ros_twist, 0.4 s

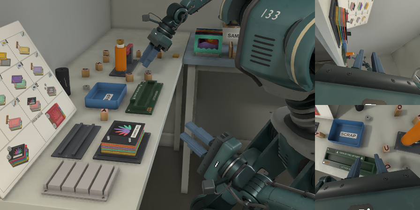R 334 -451 101, 57 7 -82, 13 -99 1, 40. L 295 74 91, 59 -73 34, -30 19 93, 24. Base. Camera 499 829 517, -15 -90 -42, -99 16 2

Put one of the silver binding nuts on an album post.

right_twist: {linear: {x: -0.117, y: -0.214, z: -0.010}, angular: {x: 0.01, y: -0.01, z: -0.55}}
right_gripper: {position: 0.040}
left_twist: {linear: {x: 0.000, y: 0.000, z: 0.000}, angular: {x: 0.00, y: 0.00, z: 0.00}}
left_gripper: {position: 0.024}
cmd_vel: {linear: {x: 0.000, y: 0.000}, angular: {z: 0.000}}
